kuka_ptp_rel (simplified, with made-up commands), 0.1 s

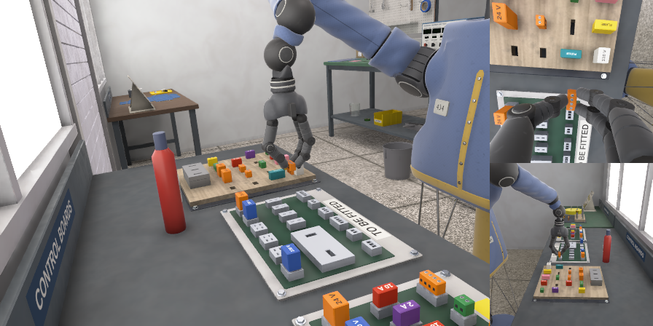R joints 132 24 -117 120 -65 30 0, 617 -44 1033, -2 -1 -100, -100 -6 2, 11, tips 0 -16 175, 15 17 177, -15 16 177. Torso joints 577. Base. Camera 932 838 1330, -21 -93 -30, -96 25 -11

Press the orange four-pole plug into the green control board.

PTP_REL {A1 -0.68, A2 -1.60, A3 0.62, A4 -0.57, A5 0.41, A6 -0.27, A7 1.34}
GRIP(0.0)
